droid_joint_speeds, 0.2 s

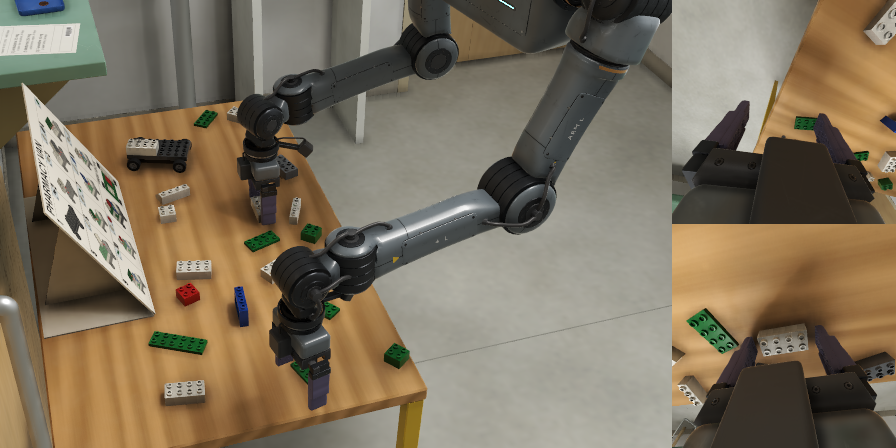R joints -14 0 11 96 -18 -82 20, 337 -295 19, 0 0 -100, -22 -98 0, 84. L joints 17 -2 -5 72 3 -89 2, 529 204 83, 0 0 -100, 0 -100 0, 94. Torso joints 519. Base. Camera 1032 1082 1183, -42 -66 -62, -86 51 3

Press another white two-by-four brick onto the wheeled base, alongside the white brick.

[-0.01, 0.00, -0.01, 0.00, 0.02, 0.00, 0.00, 0.48, 0.00, 0.00, 0.00, 0.00, 0.00, 0.00, 0.00, 0.00, 0.001, 0.000, 0.000, 0.00]
